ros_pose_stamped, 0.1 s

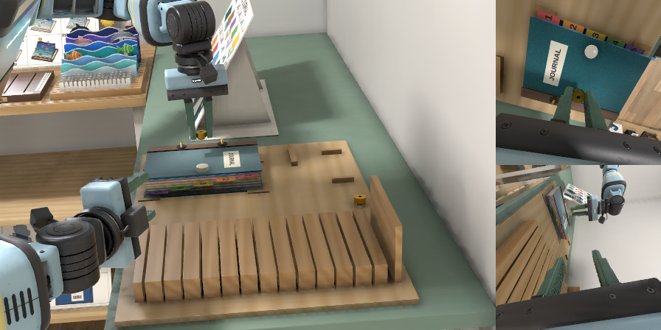R 335 -126 145, 36 93 -8, -8 12 99, 45. L 418 267 95, 1 -1 -100, -100 -7 -1, 20. Base. Camera 446 -1199 628, 4 92 -38, 100 -6 -5
right_pose: {position: {x: 0.3352, y: -0.1255, z: 0.1446}, orientation: {x: 0.094, y: 0.729, z: 0.657, w: 0.165}}
right_gripper: {position: 0.0454}
left_pose: {position: {x: 0.4177, y: 0.2669, z: 0.0947}, orientation: {x: -0.733, y: 0.680, z: -0.007, w: 0.002}}
left_gripper: {position: 0.0198}
base: {forward: 0.0000, left: 0.0000, turn_left: 0.000}

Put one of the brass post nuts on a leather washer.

right_pose: {position: {x: 0.3350, y: -0.1253, z: 0.1446}, orientation: {x: 0.094, y: 0.730, z: 0.657, w: 0.165}}
left_pose: {position: {x: 0.3861, y: 0.3084, z: 0.0960}, orientation: {x: -0.788, y: 0.615, z: -0.002, w: 0.001}}
left_gripper: {position: 0.0000}
base: {forward: 0.0000, left: -0.0001, turn_left: 0.000}
